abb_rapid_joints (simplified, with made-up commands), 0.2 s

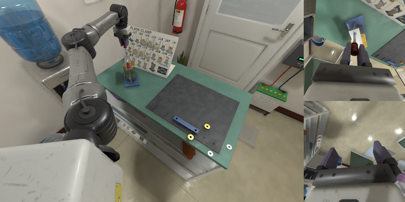R joints 100 62 -89 109 98 -98 47, 479 -336 299, 0 0 -100, 0 -100 0, 94. L joints 85 112 -80 56 -92 96 -170, 85 880 261, 0 0 -100, 92 -40 0, 20. Torso joints 411. Base. Head 83 53. Camera 169 74 672, 7 60 -80, 99 -12 0
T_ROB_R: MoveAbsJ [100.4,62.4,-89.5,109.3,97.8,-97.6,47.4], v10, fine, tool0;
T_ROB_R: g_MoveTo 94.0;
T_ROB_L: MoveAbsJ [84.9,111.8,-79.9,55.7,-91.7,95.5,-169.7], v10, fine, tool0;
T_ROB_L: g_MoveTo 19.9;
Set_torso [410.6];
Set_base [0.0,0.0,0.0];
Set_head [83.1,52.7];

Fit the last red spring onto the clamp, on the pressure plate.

T_ROB_L: MoveAbsJ [85.5,112.5,-81.0,57.1,-91.4,93.9,-168.9], v30, fine, tool0;
T_ROB_L: g_MoveTo 0.0;
Set_head [83.0,52.7];
